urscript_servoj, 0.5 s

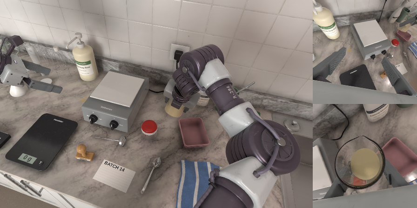R joints 92 33 -76 84 -84 -13 -32, 653 -181 121, 39 13 -91, -13 -97 -20, 68. L joints 97 67 -66 128 -72 -1 -60, 521 228 235, 58 -41 -71, -57 -82 0, 104. Torso joints 737. Camera 156 -230 665, 65 17 -74, 29 -96 4
servoj([1.5983, 0.5818, -1.3260, 1.4613, -1.4643, -0.2229, -0.5589]) # right
rq_move(88) # right
servoj([1.6913, 1.1686, -1.1577, 2.2347, -1.2551, -0.0126, -1.0507]) # left
rq_move(1) # left
set_torso([0.737])

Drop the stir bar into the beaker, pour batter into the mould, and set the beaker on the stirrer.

servoj([1.7014, 0.6880, -1.5534, 1.6147, -1.4277, 0.0228, -0.1662]) # right
rq_move(110) # right
servoj([1.6872, 1.1695, -1.1589, 2.2349, -1.2517, -0.0163, -1.0530]) # left
set_torso([0.739])
